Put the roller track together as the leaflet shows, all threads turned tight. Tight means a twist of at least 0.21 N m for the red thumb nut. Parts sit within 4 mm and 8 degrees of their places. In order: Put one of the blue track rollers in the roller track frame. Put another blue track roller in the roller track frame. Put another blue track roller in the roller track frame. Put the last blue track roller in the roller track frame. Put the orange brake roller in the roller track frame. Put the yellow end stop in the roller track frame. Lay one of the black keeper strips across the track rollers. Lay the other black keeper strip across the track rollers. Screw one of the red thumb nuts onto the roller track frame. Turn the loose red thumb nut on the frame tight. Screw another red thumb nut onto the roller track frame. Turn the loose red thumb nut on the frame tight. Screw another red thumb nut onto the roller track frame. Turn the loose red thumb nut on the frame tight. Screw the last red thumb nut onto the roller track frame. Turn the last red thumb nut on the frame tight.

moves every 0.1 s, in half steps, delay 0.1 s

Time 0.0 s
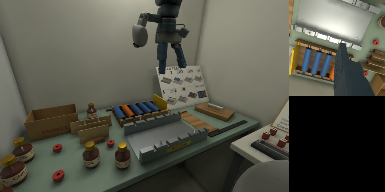C520 R520522377500600499413500450090e548409302

R501500498
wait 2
Re502506497
hold
Re503512492
Re503514492
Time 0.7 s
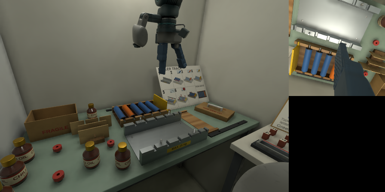C520 R520522377500600499413500451090e548411301

Re504518491
Re504518491
Re504520491
Re505522489
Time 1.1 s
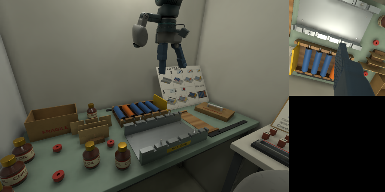C520 R520522377500600499413500451090e549415299

Re503526488
R499498497e504528486
Re504530486
R501500498e505532489
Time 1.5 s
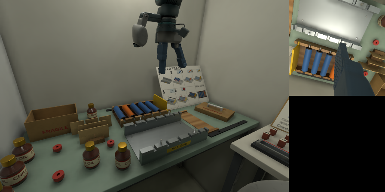C520 R520522377500600499413500450090e550421296

Re505534489
Re505536489
Re505538489
Re505538489
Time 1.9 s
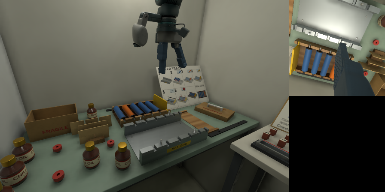C520 R520522377500600499413500450090e551429293

Re504538491
Re504538491
Re503538492
Re503538492
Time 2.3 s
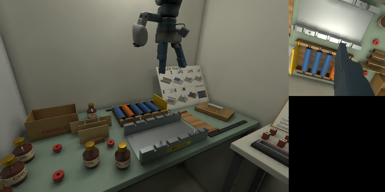C520 R520522377500600499413500450090e552437291

Re502538494
Re502538494
Re502538494
Re500538496
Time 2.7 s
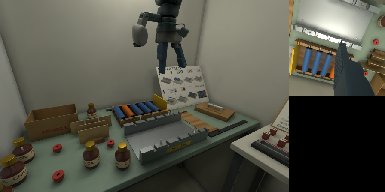C520 R520522377500600499413500450090e552445290

Re502538497
Re501538498
R502502497e501538498
Re501540498
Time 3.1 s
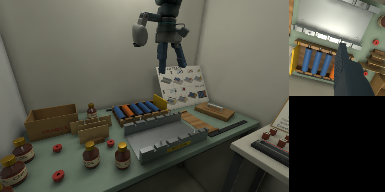C520 R520522377500600499413500450090e552454289

Re500542500
Re499542502
Re499542502
Re498542503
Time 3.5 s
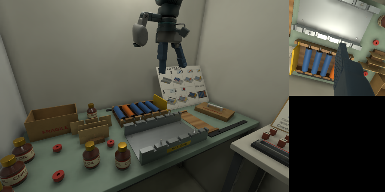C520 R520522377500600499413500450090e552463289

Re498538503
Re498532503
R499502497e498526503
R499504497e498522503
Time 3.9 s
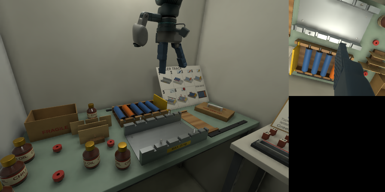C520 R520522377500600499413500450090e552470290

Re498520503
R501502498
Re499512502
hold
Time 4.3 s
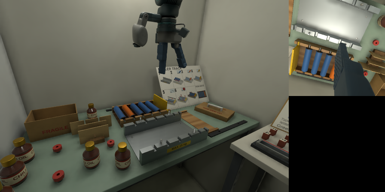C520 R520522377500600499413500450090e552473290

R501504498
hold
hold
hold
R499486513503500502460
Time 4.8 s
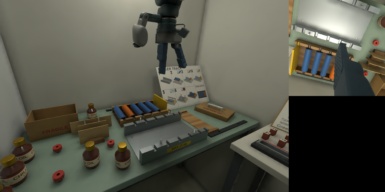C520 R520522377500600499413499450090e552473290

R495478533507502504460
R493516555509502504460
R490562570513502506460
R490584574515500507477
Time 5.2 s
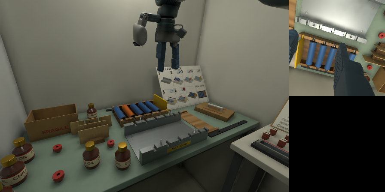C520 R518526389497600506413500451050e551476297

R491584573515500507500
R490586574515502507500
R490586574515502507500
R490584574516502508500
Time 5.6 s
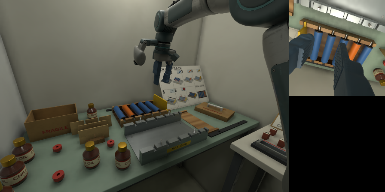C520 R516544405492599515412500452038e549480305

R490584574516502508500
R490584574515500507500
R490584574515500507500
R490584574516502508500
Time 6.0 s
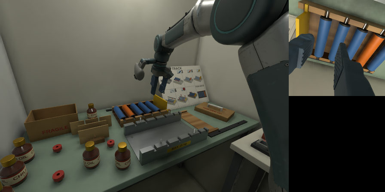C520 R514562422487596525412500453038e548486316

R490584570516502508500
R491576554513502506500
R494564534
R497536515504500500500
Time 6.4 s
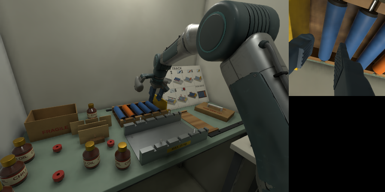C520 R512578434483593532411500454038e546493325

R501514503
hold
R499500497502500501500
R499500497
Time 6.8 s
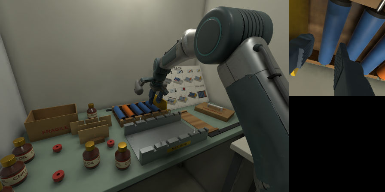C520 R512580435483593533411500454038e546494325

hold
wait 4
R500502496
hold
hold
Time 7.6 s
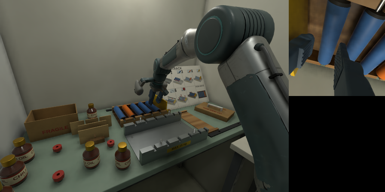C520 R512580434483593534411500454038e546493325

R500500500
R499508502
R495520504500498500500
R494532506
R496538502500498500500
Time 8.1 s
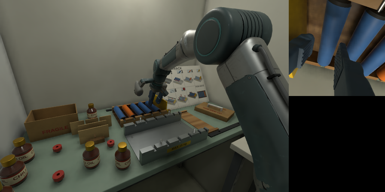C520 R511582435483593533412500453038e546495327

R498540499
R499538497
R501528498
R503514499
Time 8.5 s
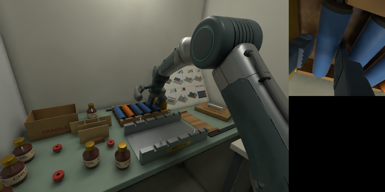C520 R511591436483593533412500453038e545497329

hold
hold
R501500498500500500488
hold
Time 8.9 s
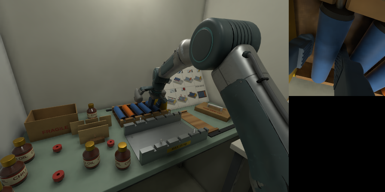C520 R511591436482593533412500453038e545497329

hold
hold
hold
R499500497500500500492
hold
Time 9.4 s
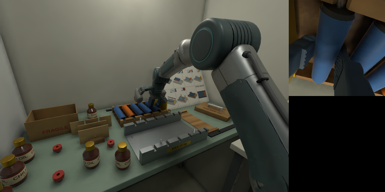C520 R511591436482593533412500453033e545497329

hold
R500470496
R500438493
R496422476
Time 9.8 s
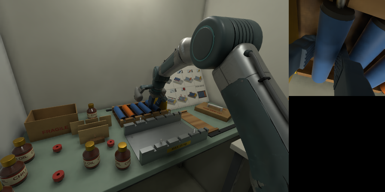C520 R511585435482593533412500453033e546495327

R493428455
R489442429
R486458408
R483476397
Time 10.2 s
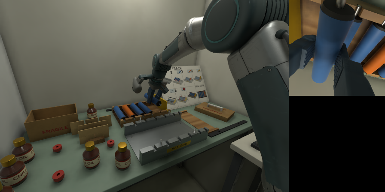C520 R509572421482593534412500453033e547485313

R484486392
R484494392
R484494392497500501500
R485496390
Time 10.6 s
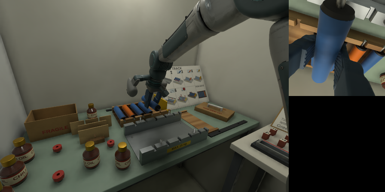C520 R505570398482593533412500453033e549475295

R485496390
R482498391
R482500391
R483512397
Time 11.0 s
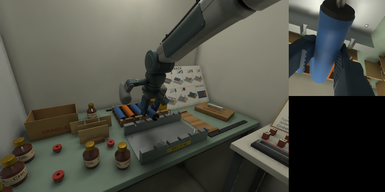C520 R502570374483593533412500453033e554470277

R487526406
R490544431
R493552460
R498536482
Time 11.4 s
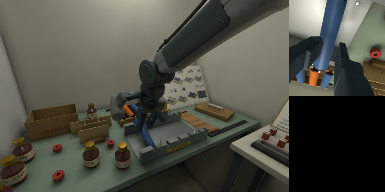C520 R499578359483593533412500453025e556469271

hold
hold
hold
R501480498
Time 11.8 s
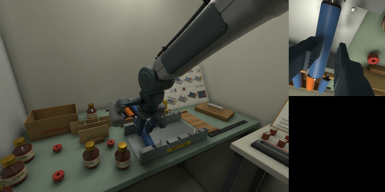C520 R499579358483593533412500453025e555469271

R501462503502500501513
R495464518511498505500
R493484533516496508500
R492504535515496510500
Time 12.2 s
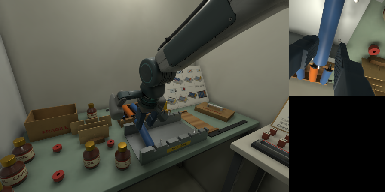C520 R498573362479590538412500452038e557469269

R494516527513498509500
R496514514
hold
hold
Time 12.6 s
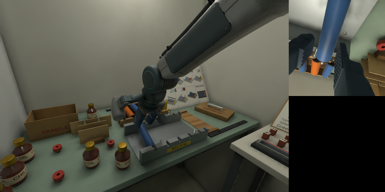C520 R497575366475587543413500451038e556469271

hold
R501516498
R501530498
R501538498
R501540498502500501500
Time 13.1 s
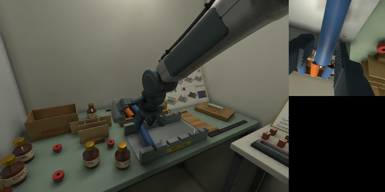C520 R497579366475587543413500451038e554469273

R501540498
R501534498
R503522499
hold
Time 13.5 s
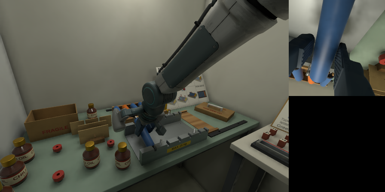C520 R497586366475586544413500451038e552470277

R503500499
hold
R501500498500500500487
R501502498
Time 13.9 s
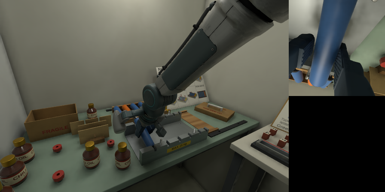C520 R497587366475586544413500451038e552470277

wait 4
R501500498500500500492
hold
hold
R501472498
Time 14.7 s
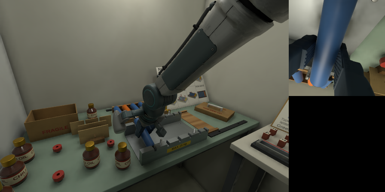C520 R497587366475586544413500451032e552470277

R501442498
R502424497495500497500
R500428496490500493500
R500454488482502488500
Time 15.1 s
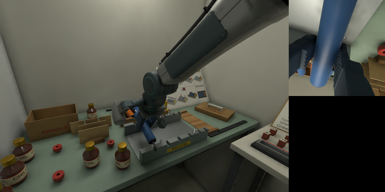C520 R498574366477588541413500451032e556469270

R501488484472502484500
R501516484469502482500
R501530484469502482500
R501542484472502484500
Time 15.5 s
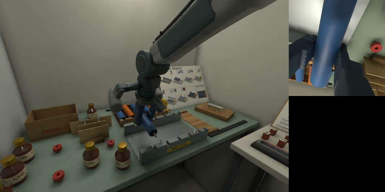C520 R498572363488597523412500452032e551470278

R500546488479502489500
R502530494487502494500
R502510497
hold
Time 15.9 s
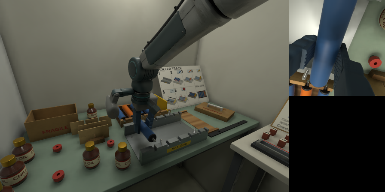C520 R498579361495599509411500454032e547473285

hold
R500510500502500501500
R502522501
R502528501
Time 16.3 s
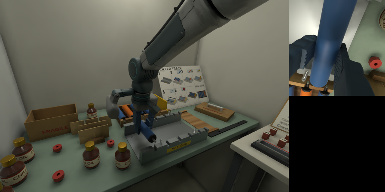C520 R498581361494599510411500454032e547473285

R500526500
R501526498
R501524498
R501516498
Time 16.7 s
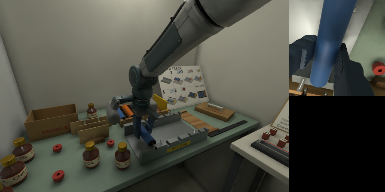C520 R498587362494599510411500454032e545474288

hold
hold
R499502497500500500510
R498502496500500500506
hold
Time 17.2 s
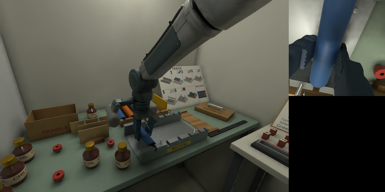C520 R498588362495599510411500454032e545474288

hold
hold
hold
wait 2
R501468503
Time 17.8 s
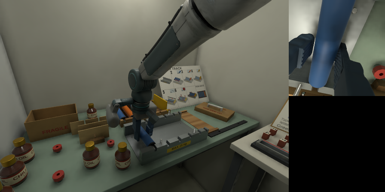C520 R497588361495599510411500454038e545474288

R502438508502500501500
R503424521503500502500
R504430538503500502500
R503444566506500502500
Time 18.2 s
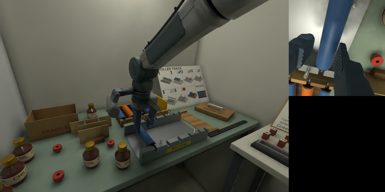C520 R497575365493599512411500454038e548472285

R505462589509500504500
R506484601511500505500
R505498606513500506500
R504508608513500506500
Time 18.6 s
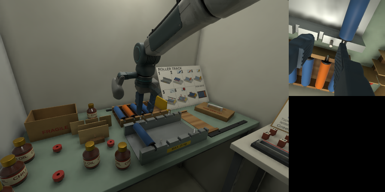C520 R498568385491598518411500454038e545476295

R505510606513500506500
R505512606513500506500
R504514605513500506500
R503520602513500506500
